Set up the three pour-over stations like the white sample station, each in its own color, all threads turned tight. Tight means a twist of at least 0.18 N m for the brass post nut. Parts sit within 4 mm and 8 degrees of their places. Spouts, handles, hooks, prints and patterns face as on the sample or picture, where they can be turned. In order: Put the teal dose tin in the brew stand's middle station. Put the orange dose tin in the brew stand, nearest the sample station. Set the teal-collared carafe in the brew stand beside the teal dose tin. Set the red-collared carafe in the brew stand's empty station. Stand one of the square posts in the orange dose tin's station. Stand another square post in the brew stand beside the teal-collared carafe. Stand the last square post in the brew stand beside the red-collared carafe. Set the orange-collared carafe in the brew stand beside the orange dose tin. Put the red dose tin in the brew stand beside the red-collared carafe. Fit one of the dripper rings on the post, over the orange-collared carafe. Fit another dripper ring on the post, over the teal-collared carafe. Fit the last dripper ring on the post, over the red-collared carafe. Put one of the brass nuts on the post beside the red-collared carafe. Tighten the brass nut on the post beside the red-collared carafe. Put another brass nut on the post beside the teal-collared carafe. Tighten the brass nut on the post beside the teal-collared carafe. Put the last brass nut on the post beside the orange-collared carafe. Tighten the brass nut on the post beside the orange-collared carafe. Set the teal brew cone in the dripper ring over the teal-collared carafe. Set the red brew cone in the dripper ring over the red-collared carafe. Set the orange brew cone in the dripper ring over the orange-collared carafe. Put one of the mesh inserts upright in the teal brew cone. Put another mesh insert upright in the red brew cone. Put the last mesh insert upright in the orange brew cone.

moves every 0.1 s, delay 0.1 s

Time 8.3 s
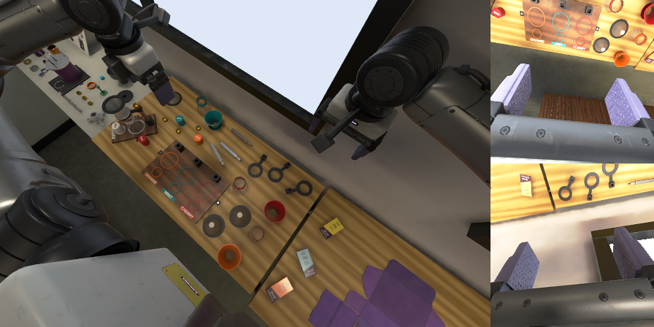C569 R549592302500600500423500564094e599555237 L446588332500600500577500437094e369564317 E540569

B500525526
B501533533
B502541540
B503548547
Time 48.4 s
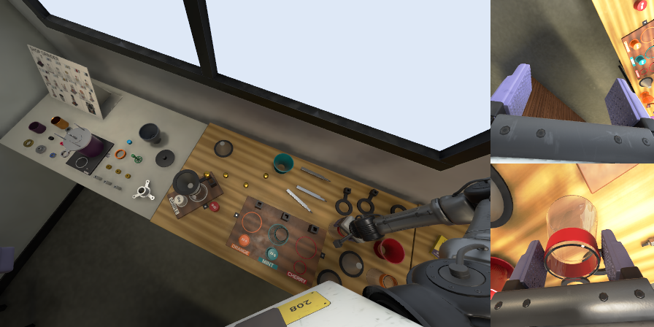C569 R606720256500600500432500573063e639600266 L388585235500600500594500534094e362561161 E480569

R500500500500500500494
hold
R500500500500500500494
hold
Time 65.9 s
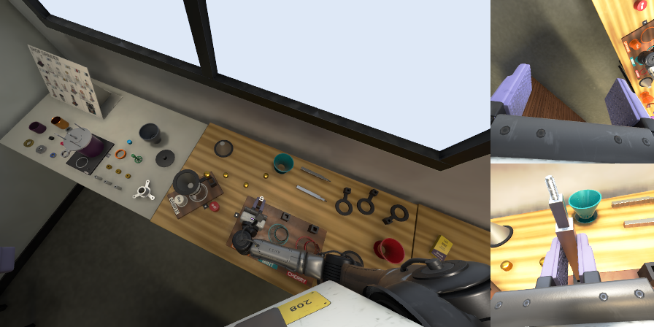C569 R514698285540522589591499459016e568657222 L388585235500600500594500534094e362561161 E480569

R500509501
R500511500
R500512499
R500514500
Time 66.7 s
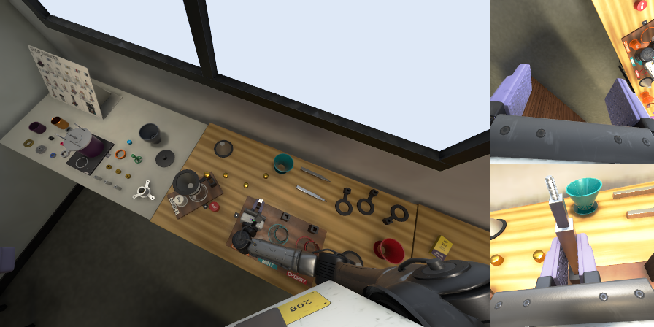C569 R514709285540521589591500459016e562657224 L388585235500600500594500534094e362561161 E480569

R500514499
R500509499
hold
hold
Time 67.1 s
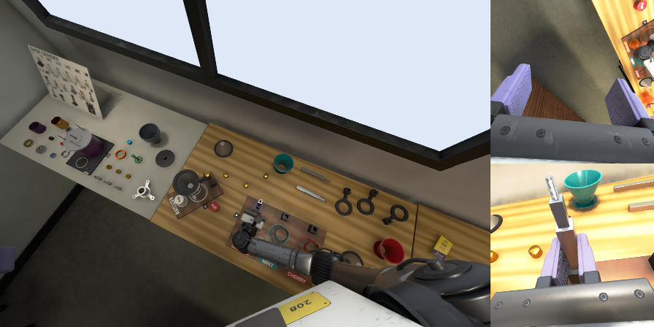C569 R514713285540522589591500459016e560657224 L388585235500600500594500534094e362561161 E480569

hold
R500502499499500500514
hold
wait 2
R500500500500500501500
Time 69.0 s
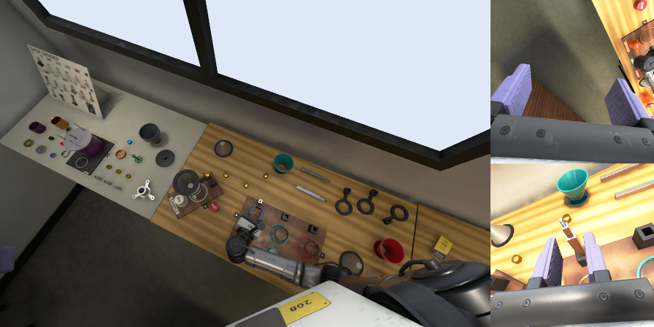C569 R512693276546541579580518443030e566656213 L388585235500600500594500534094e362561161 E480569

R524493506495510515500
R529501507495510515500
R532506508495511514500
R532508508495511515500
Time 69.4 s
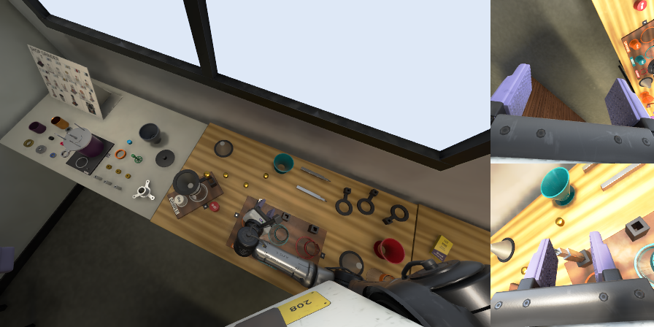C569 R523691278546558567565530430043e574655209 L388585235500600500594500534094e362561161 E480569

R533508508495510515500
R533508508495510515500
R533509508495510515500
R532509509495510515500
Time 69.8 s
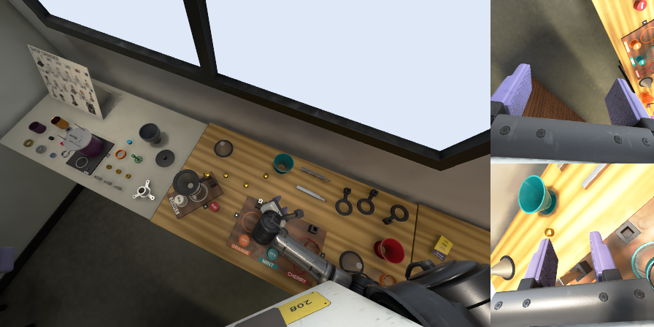C569 R537694282541572555545536419043e584653207 L388585235500600500594500534094e362561161 E480569

R532508508495510515500
R532508508495510515500
R532508508495511515500
R532508508495511515500
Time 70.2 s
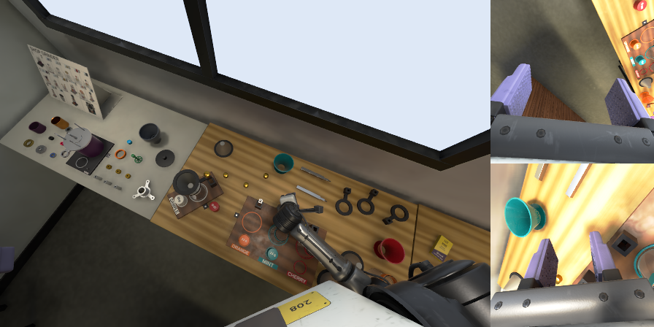C569 R551698286531584544524538411043e593650205 L388585235500600500594500534094e362561161 E480569

R532508508495510515500
R532508508495510514500
R532508509495510515500
R531507509495510515500
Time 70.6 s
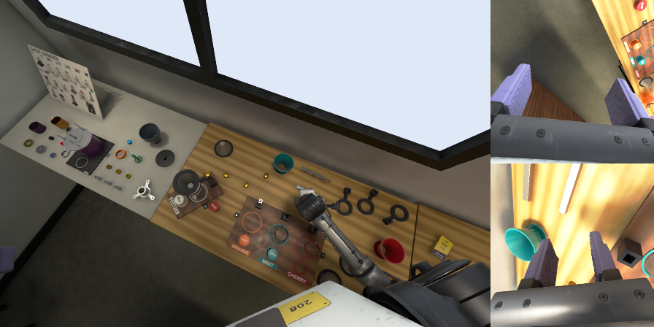C569 R565701289517593533501534406043e601646205 L388585235500600500594500534094e362561161 E480569

R531507508495510515500
R531507508494510515500
R531507509494510515500
R530508509495510515500
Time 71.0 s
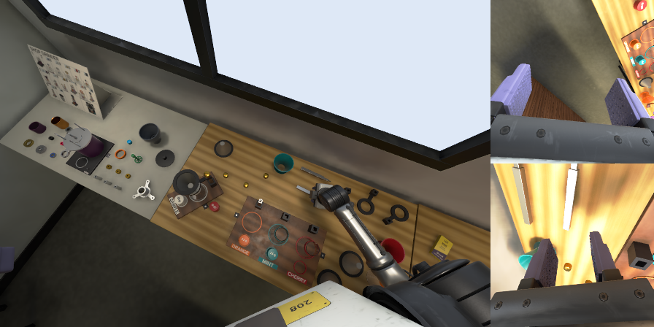C569 R578704293499597524480524405043e609643208 L388585235500600500594500534094e362561161 E480569

R525516507495510515500e506497506
R518524504495510515500
R508534503495510515500
R503540501496509513500
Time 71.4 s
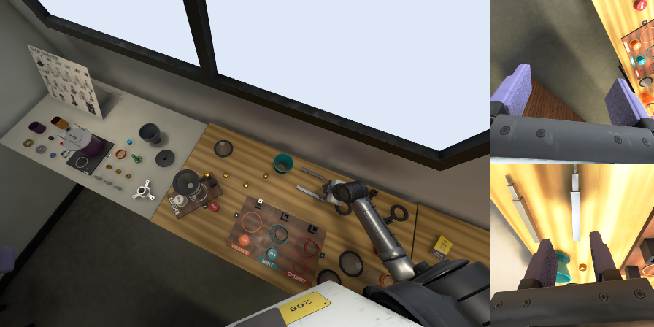C569 R588713296481596519462510408043e610643211 L388585235500600500594500534094e362561161 E480569

R499533500497506509500
R498521499498504506500
R499510500
hold
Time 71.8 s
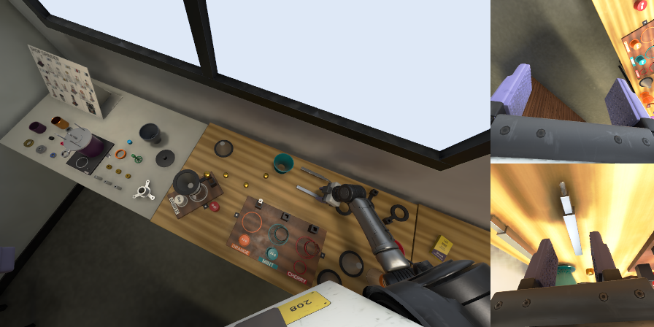C569 R588725296470594517453501412043e607645215 L388585236500600500594500534094e362561161 E480569

hold
hold
R497502502500500500488
R493505504
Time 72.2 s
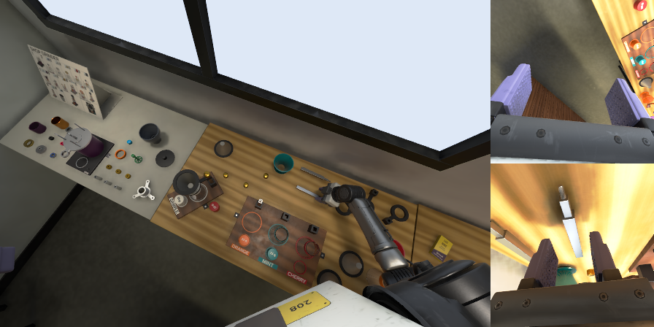C569 R588726296470594517453501412043e607645215 L388585235500600500594500534094e362561161 E480569

R488508507
R485511508499500500500
R488515507
R493516505
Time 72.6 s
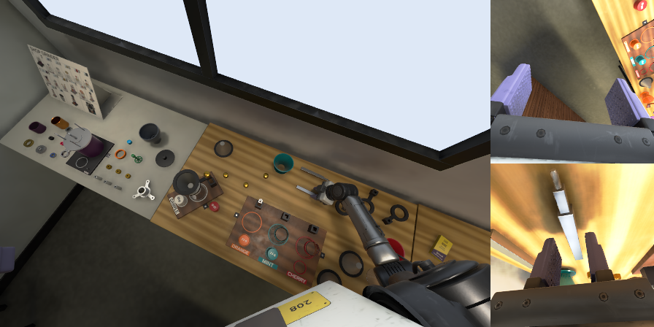C569 R583730299470594516453500412031e603647219 L388585235500600500594500534094e362561161 E480569

R497514501
R499511500
R500506500
hold
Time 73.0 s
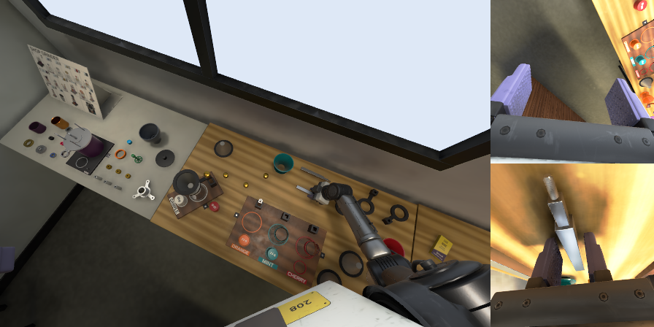C569 R581735300470594516453500412031e600649223 L388585235500600500594500534094e362561161 E480569

hold
R501500500500501500470
hold
hold
hold
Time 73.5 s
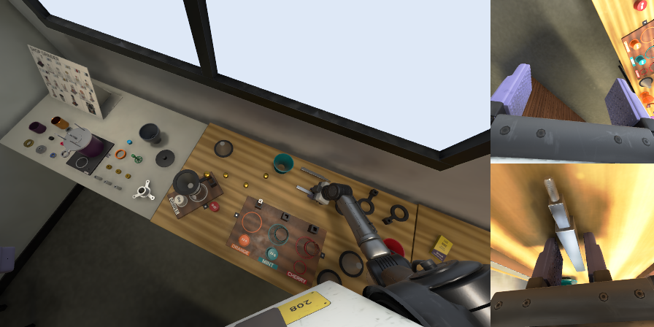C569 R581735300470594517452500412021e600649222 L388585235500600500594500534094e362561161 E480569

hold
R500500500
hold
hold
R500493499498501499500e499501497
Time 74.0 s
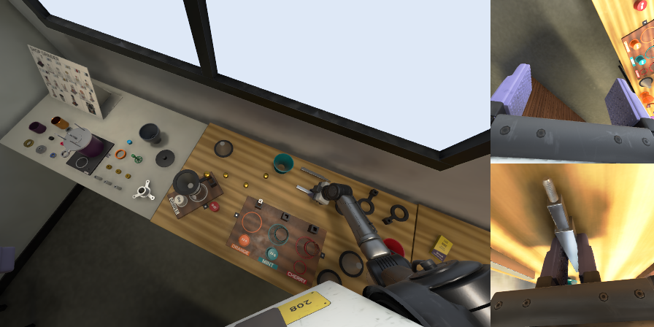C569 R581735300470594517452500412016e600649222 L388585235500600500594500534094e362561161 E480569

R500484499495503498500
R500472499491507497500
R499465498488509496500
R495468495486510495500
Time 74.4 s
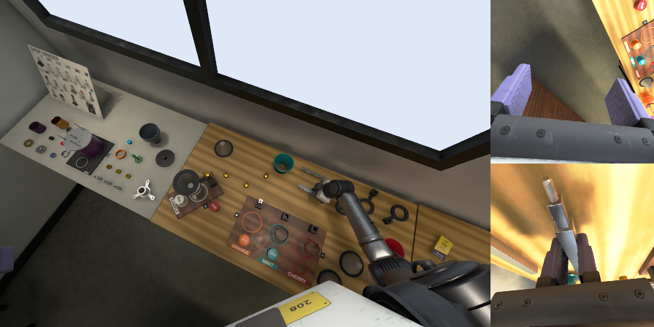C569 R581727299474596509446493416016e601649221 L388585235500600500594500534094e362561161 E480569

R491477492485510495500
R487483490485511496500
R486486490486511496500
R486487489486510495500e486506505
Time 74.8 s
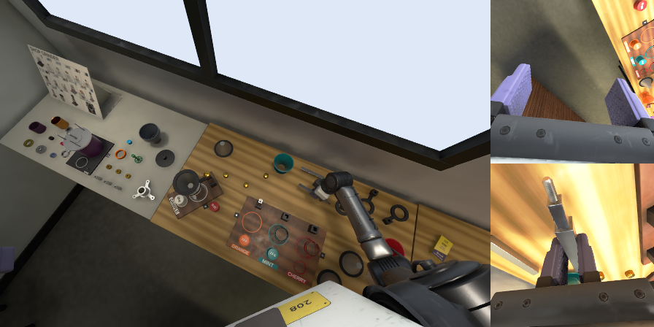C569 R577717294482598489431480430016e599650222 L388585235500600500594500534094e362561161 E480569

R486487489485510495500
R486487489485511495500
R487487490485510495500
R486487489485510496500
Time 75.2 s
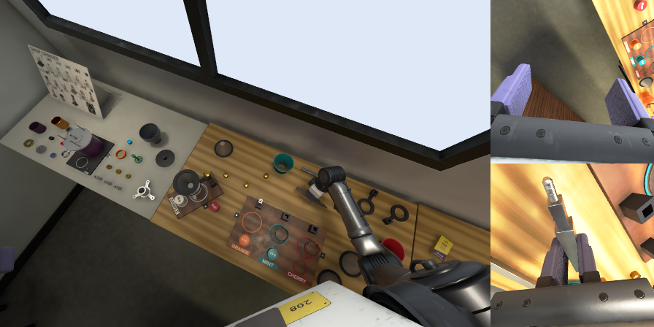C569 R572712290486595473421473445016e595651224 L388585235500600500594500534094e362561161 E480569

R485486489486511496500
R486486489486511495500e495502508
R486486489485510495500e504498512
R487486490485510495500e508497513
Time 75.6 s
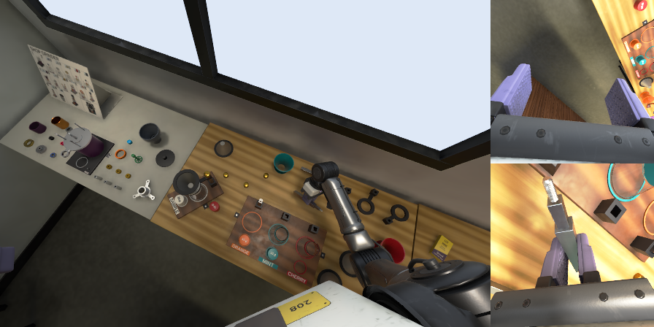C569 R564705285487587453411469468016e591653228 L388585235500600500594500534094e362561161 E480569

R486486490485510496500e511496514
R486486490486511496500e518493517
R487485489486511495500e522490519
R486485489485511495500e519490519
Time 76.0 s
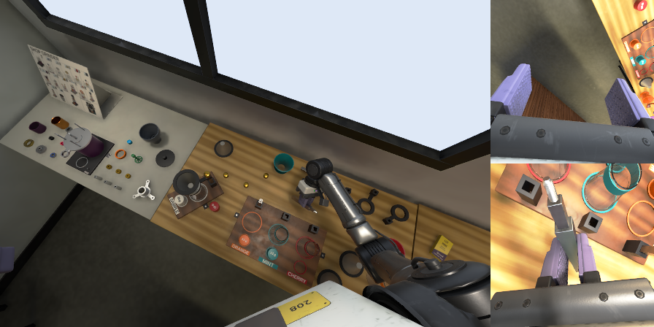C569 R558700280484576438405471489016e598650235 L388585235500600500594500534094e362561161 E480569

R485486490485511496500e514492517
R485486490485511496500e510493514
R485485490485510496500e507495512
R485485491485510495500e505496510
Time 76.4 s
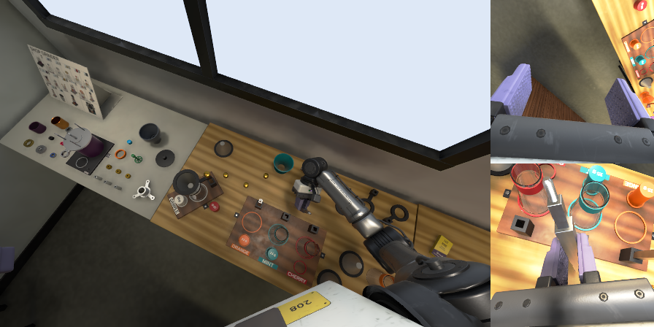C569 R553694276479564426403477507016e602648240 L388585235500600500594500534094e362561161 E480569

R485486491486511495500e505496508
R486490491486511496500e504496506
R488496492485511496500e501498506
R492508495485510495500e498499507
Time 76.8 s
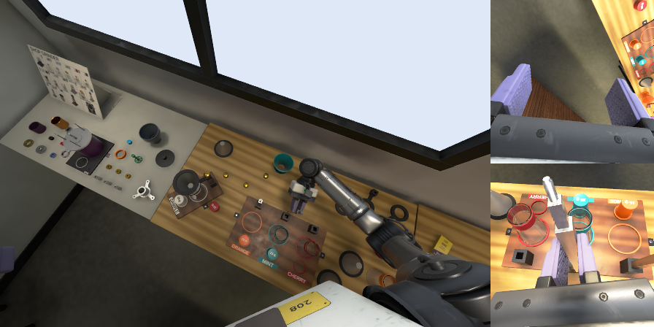C569 R546690271469547417405489529016e603646244 L388585235500600500594500534094e362561161 E480569

R495519497487509495500e496500509
R498520499491507497500e496500509
R499514500494505498500e497500506
R500507501e499500504
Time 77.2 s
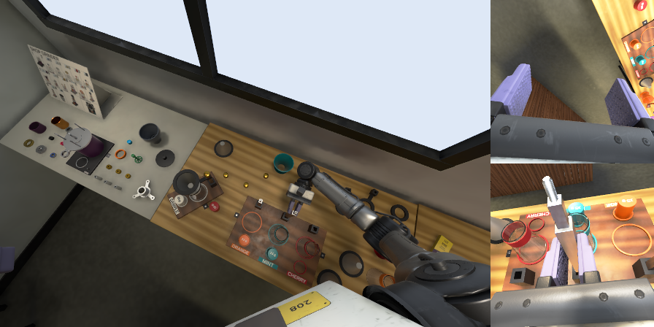C569 R544696271463536414408499539016e602646247 L388585235500600500594500534094e362561161 E480569

Re500500501
R500500500500500500500
hold
hold
R501501500
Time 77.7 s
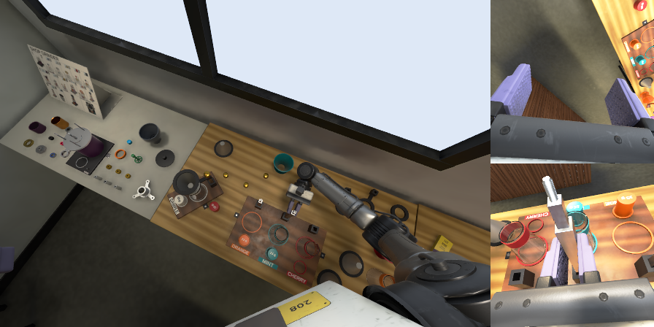C569 R544698271462535415409500540016e601646248 L388585235500600500594500534094e362561161 E480569

R502503500499501500500e502497505
R501505501e502496508
R501507501e501497508
R500508500e500499507
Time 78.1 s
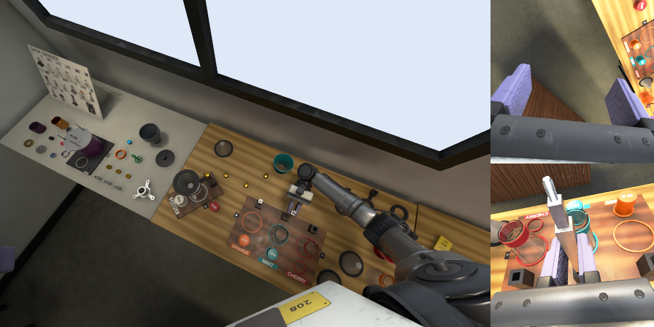C569 R545700271461535415409500541016e602645250 L388585236500600500594500534094e362561161 E480569

R500509500e499499507
R500511501e497499508
R500512501e495500508
R500515500e493502505
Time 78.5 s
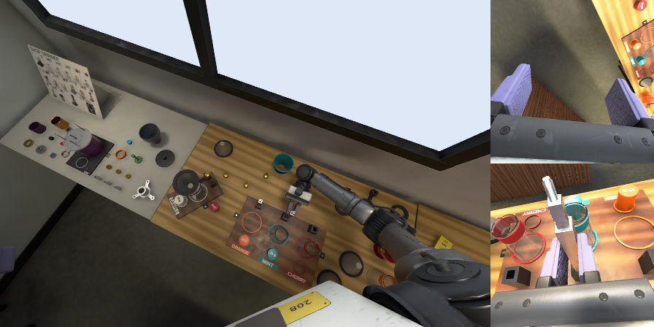C569 R545704271461534414409500541016e601644253 L388585235500600500594500534094e362561161 E480569

R500517499
R500518499
R500518499
R500515499
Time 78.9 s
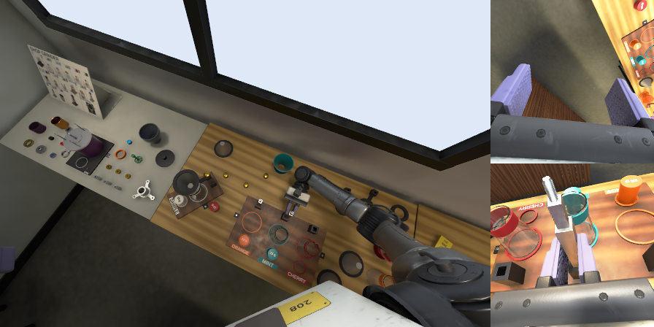C569 R545710271461534414409500541016e598645255 L388585235500600500594500534094e362561161 E480569

R500511500
R500507500
hold
hold
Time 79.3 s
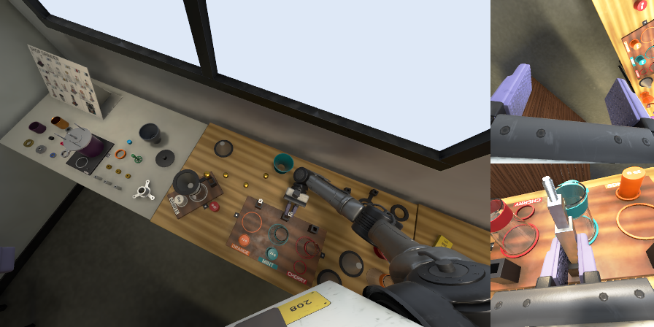C569 R545714271461534414409500541016e595646256 L388585235500600500594500534094e362561161 E480569

hold
R500502499501500500514
hold
hold
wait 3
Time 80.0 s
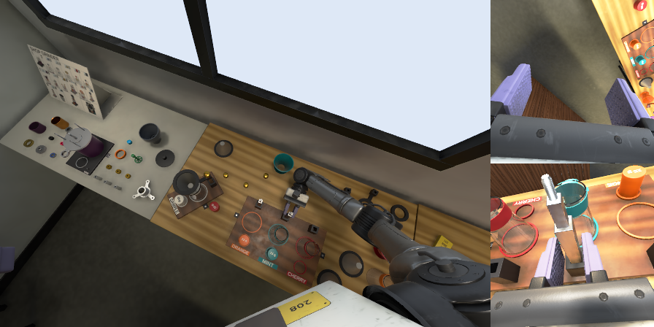C569 R545714271461534415409500541030e595646256 L388585235500600500594500534094e362561161 E480569

hold
hold
R503498506
R506495513
R510493521501499500500
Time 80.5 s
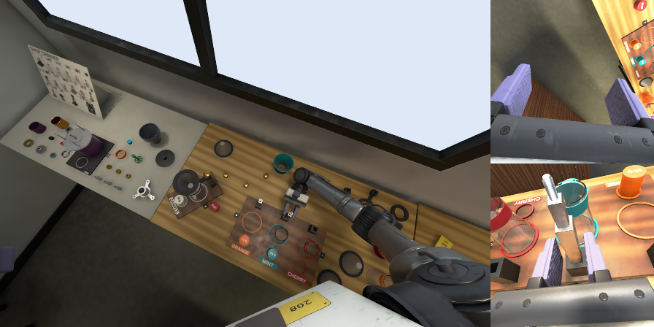C569 R545714271461535415409500541030e595646256 L388585235500600500594500534094e362561161 E480569

R513493524504497501513
R515497521508494503500
R517501516512491504500
R517504512514490505500
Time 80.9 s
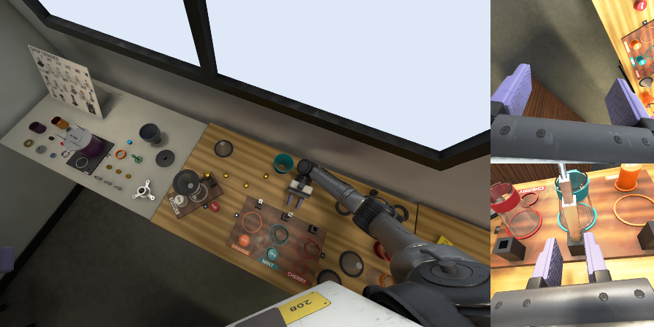C569 R551712281465541415407494535030e597643262 L388585236500600500594500534094e362561161 E480569

R516504512514489505500
R516505513514489505500
R516505513515489505500
R516504512515489505500
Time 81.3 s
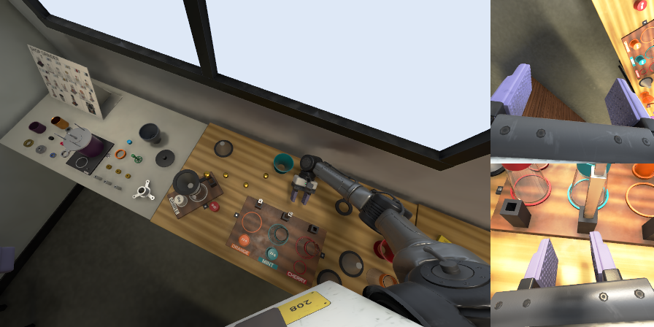C569 R558713287475556421403481517043e601640264 L388585236500600500594500534094e362561161 E480569

R516504512515489505500
R516505513515490505500
R516505513515490505500
R516504513514489505500
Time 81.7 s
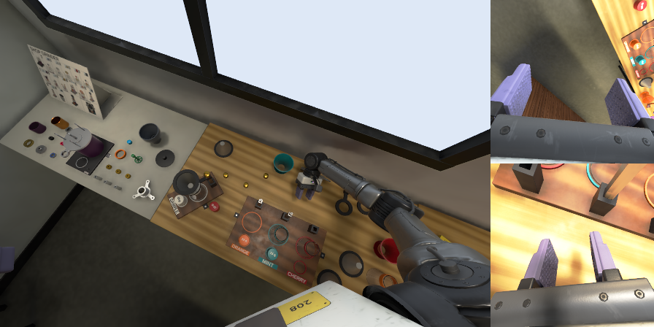C569 R565715292482571432404472496043e607637264 L388585235500600500594500534094e362561161 E480569

R516504514514489505500
R515504514515489505500
R516504513515490505500
R515503514515490505500
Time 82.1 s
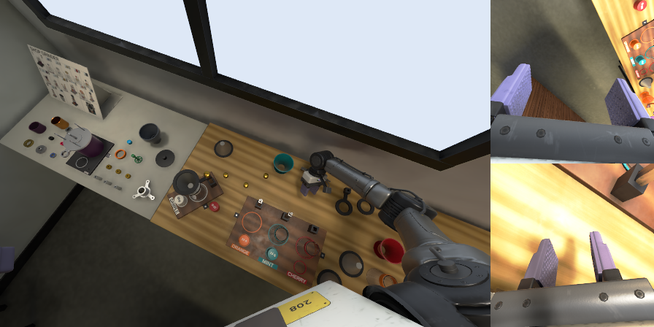C569 R572717298487584447409469474043e613634263 L388585235500600500594500534094e362561161 E480569

R515503514515489505500
R515504514515489506500
R516504513514489505500
R515503514514489505500
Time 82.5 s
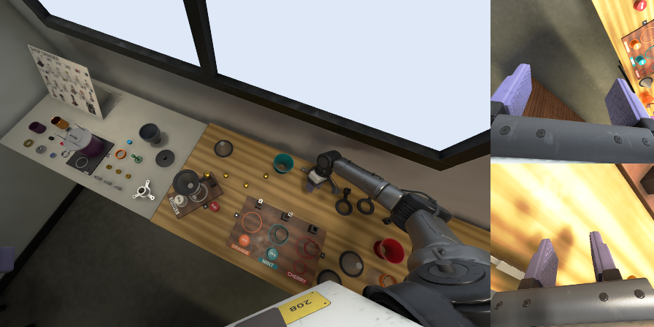C569 R578718304487592462416469455043e617631261 L388585235500600500594500534094e362561161 E480569

R514503515515490505500
R515503514515490505500
R515503513515489505500
R514503514515489505500
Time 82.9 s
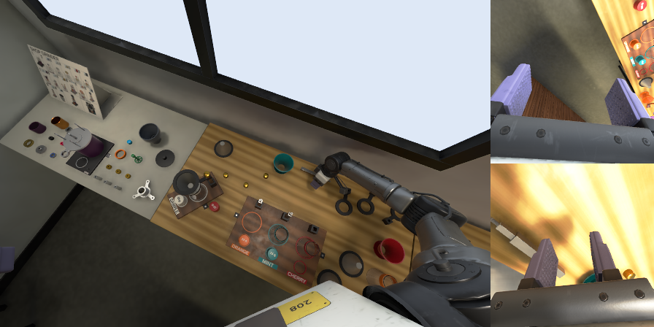C569 R585720310484597483429476434043e623628258 L388585235500600500594500534094e362561161 E480569

R514502514515490506500
R514502514515490506500
R515502514515489505500
R514502514515489505500
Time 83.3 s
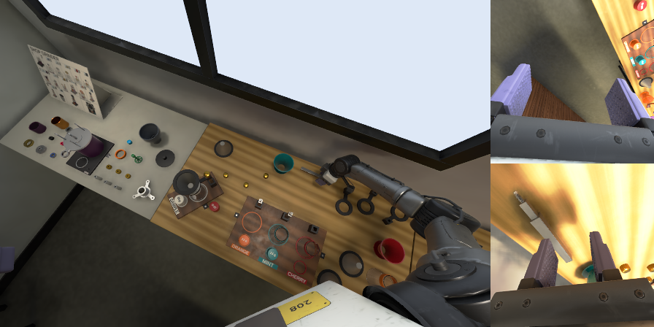C569 R591721316477597501442487420043e626626255 L388585235500600500594500534094e362561161 E480569

R513503513514490505500
R510509509510493503500
R505514505506495502500
R501510503503498501500
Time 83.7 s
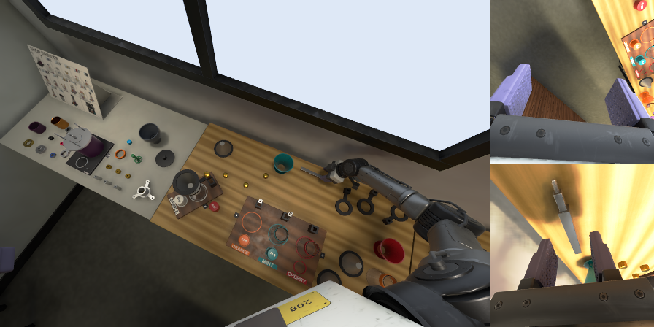C569 R596723321471595514453499412043e626626254 L388585235500600500594500534094e362561161 E480569

hold
R501500500
R500501499500500500500
hold
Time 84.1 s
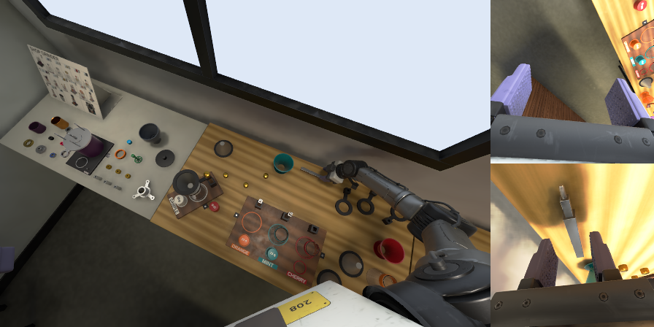C569 R597725322470594516454501411043e624628254 L388585235500600500594500534094e362561161 E480569

R500500500
hold
hold
R497502502500500500488
R492505505
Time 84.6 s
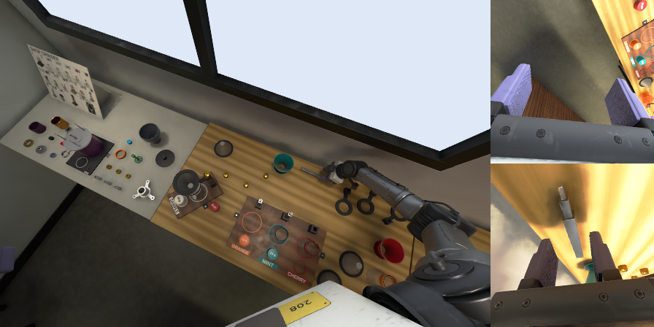C569 R597725322470594516454501411043e624628254 L388585235500600500594500534094e362561161 E480569

R487509507
R484511509
R487515507
R492516505
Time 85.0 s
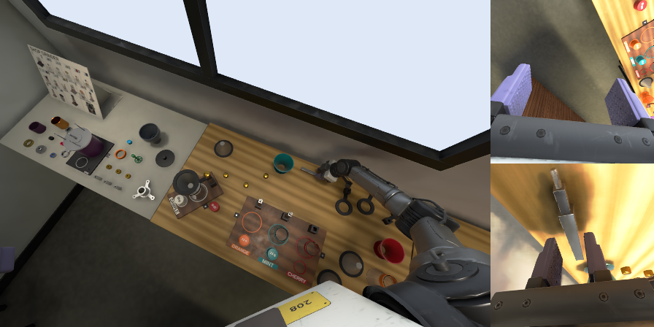C569 R591731325470594516455500411031e617633257 L388585235500600500594500534094e362561161 E480569

R497515502
R500511500
R500506500
hold
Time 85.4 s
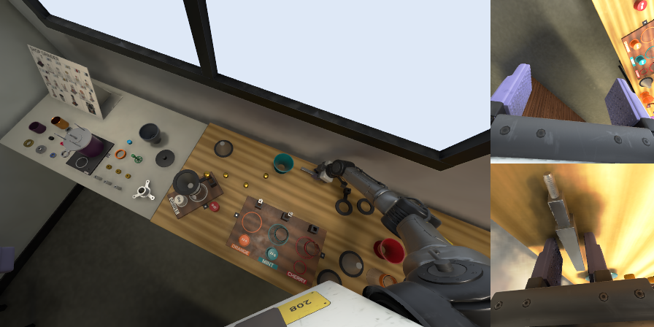C569 R590736325470594516454501411031e612636259 L388585235500600500594500534094e362561161 E480569

hold
R501500500499500500470
hold
hold
